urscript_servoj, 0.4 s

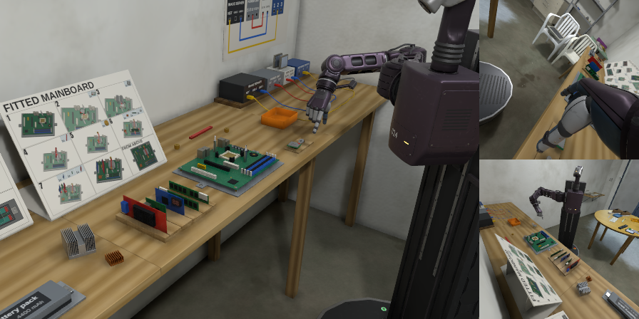R joints 91 132 -98 132 116 -63 -60, 195 -357 101, 0 0 -100, 63 78 0, 61, tips 13 -11 103, 13 88 104, 5 37 63, -9 33 56, -18 33 50. Torso joints 601. Base. Camera 738 982 651, -19 -88 -43, -98 18 5
servoj([1.5855, 2.2977, -1.7103, 2.2989, 2.0242, -1.1034, -1.0417])
rq_move(63)
set_thumb([0.013, -0.011, 0.103])
set_index([0.013, 0.088, 0.104])
set_middle([0.005, 0.037, 0.063])
set_ring([-0.009, 0.033, 0.056])
set_little([-0.018, 0.033, 0.050])
set_torso([0.601])
set_base([0.000, 0.000, 0.0000])

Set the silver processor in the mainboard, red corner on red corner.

servoj([1.5837, 2.2956, -1.7076, 2.3058, 2.0201, -1.0999, -1.0326])
set_thumb([0.013, -0.010, 0.103])
set_index([0.013, 0.089, 0.104])
set_middle([0.005, 0.037, 0.062])
set_ring([-0.009, 0.034, 0.056])
set_base([-0.027, -0.083, 0.1888])
